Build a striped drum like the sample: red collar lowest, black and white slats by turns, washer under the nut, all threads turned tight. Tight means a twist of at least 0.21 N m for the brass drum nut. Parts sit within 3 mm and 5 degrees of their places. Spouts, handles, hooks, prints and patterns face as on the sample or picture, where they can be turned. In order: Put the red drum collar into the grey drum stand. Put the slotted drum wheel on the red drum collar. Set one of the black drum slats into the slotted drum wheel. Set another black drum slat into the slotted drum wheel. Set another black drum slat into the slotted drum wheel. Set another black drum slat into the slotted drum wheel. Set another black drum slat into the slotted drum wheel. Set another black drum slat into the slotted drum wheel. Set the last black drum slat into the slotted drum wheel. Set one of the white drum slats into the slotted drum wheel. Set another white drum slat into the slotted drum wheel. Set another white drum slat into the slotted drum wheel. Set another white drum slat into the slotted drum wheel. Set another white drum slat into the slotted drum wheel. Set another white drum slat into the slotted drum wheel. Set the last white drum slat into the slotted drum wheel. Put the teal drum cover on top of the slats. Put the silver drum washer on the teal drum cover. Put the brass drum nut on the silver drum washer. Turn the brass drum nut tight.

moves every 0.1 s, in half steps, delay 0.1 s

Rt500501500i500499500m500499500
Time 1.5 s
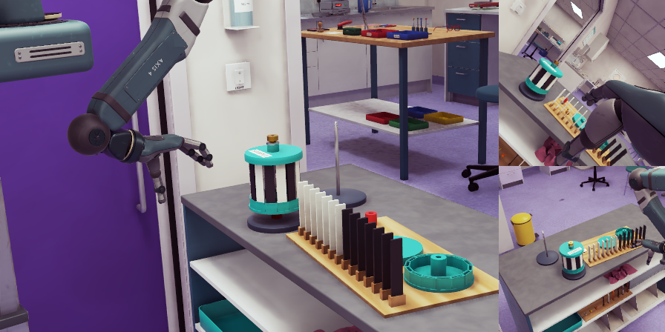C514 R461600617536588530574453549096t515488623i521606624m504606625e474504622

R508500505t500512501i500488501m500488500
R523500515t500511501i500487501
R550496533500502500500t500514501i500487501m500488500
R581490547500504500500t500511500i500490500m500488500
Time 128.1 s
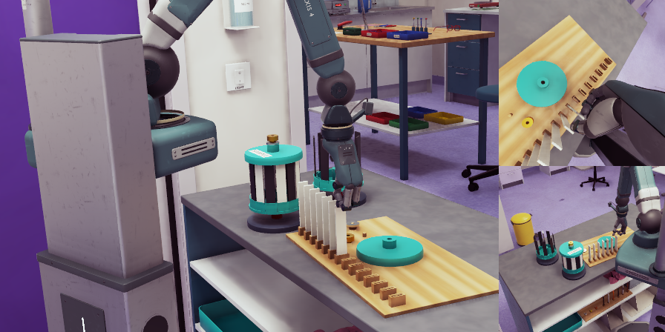C514 R540618629481580557526560424005t515538625i521556598m504559603e503477618

R500542500
R498540505
R498530505500498500500
R499516503
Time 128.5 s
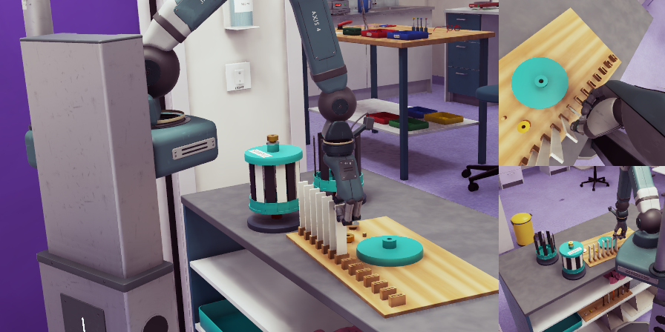C514 R540626629480580557526560424005t515538625i521556598m504559603e509482618

hold
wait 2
Rt502509497
hold
Rt502509497
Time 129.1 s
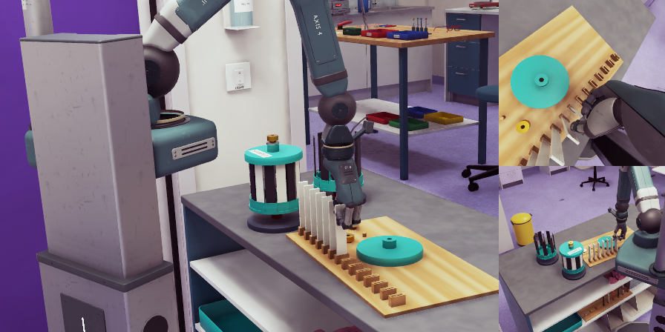C514 R540627629480580557526560425003t515539624i521556598m504559603e511484619

Rt502509497
Rt501509496
Rm500499500
Ri500499500
hold
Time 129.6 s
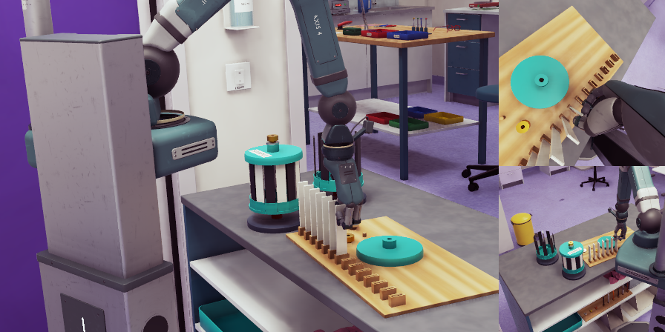C514 R540627629480580557527560425000t517547621i522556598m504560603e511484619

Rt500504498
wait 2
R499490503
R501478502500502500500
R506464500
R513456501500502500500
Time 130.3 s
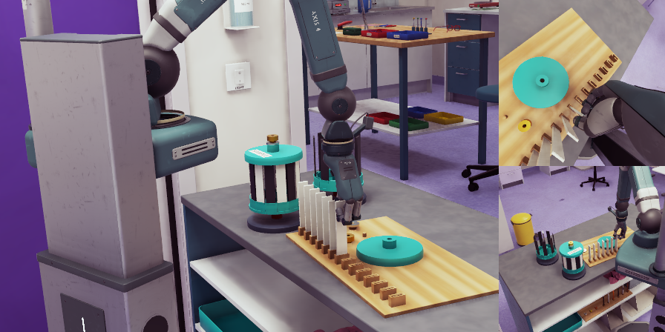C514 R540624630480580557526560424000t517547621i522556598m504559603e509482619

R530462506500502500500
R544474516t501504498
R550482548500496500500
R545484586500490500500
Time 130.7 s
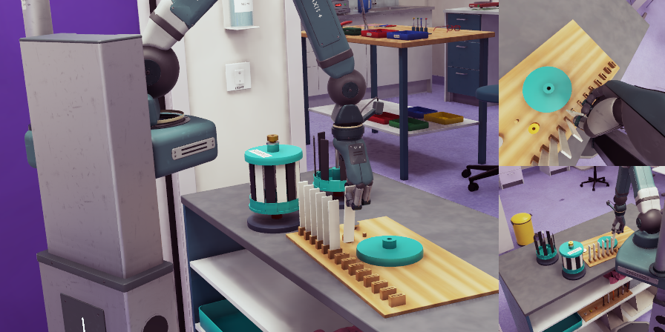C514 R545617631481580557525560424000t517548621i521556598m504559603e506479619

R536484615500484500500t501505498
R532484627500482500500
R528486633500482500500
R526486633500484500500
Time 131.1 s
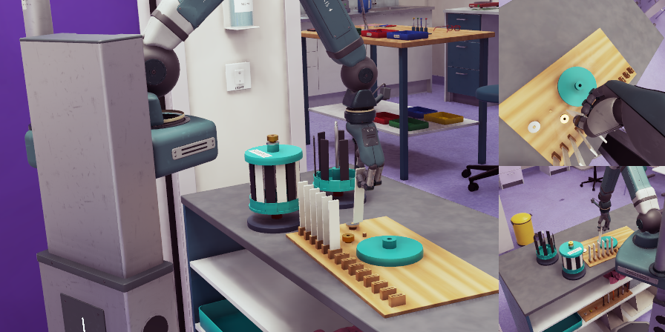C514 R553614652475580555533560427000t517548621i521556598m504559603e506481630

R522486635500486500500
R522486635502486499500
R522488635501488497500
R522488635502490499500
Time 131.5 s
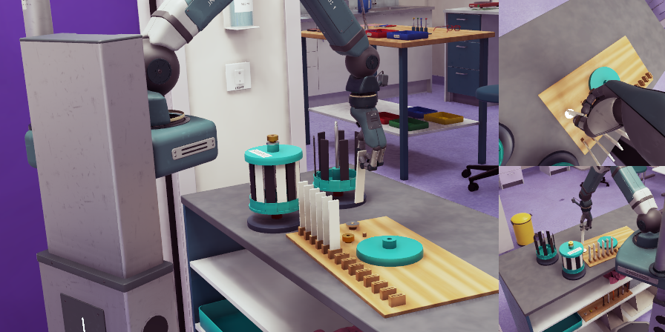C514 R559611683469580551541560432000t517548621i521556598m504559603e506486644

R519488634500492500500
R519488634500494500500
R519488627502494499500
R516490618
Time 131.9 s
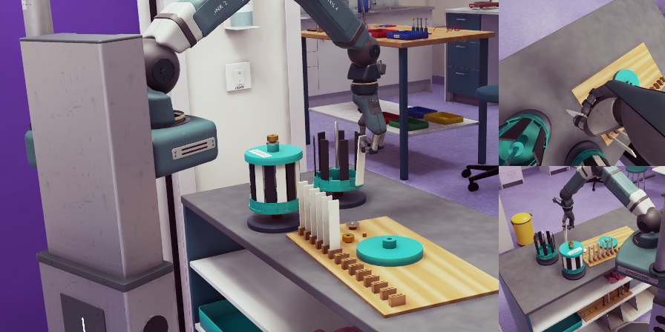C514 R563609711465580549545560434000t517548621i521556598m504559603e507496657

R504496586502496499500
R494500553502494499500
R494502524
hold
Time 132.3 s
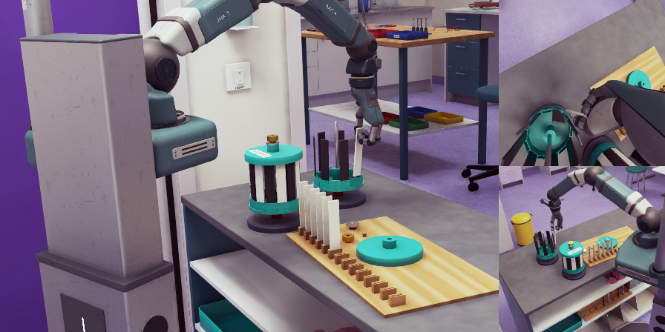C514 R563608727464580548547560436000t517548621i521556598m504559603e507506666

R500500500
hold
R500500500
R497502503
R494506507500498500500
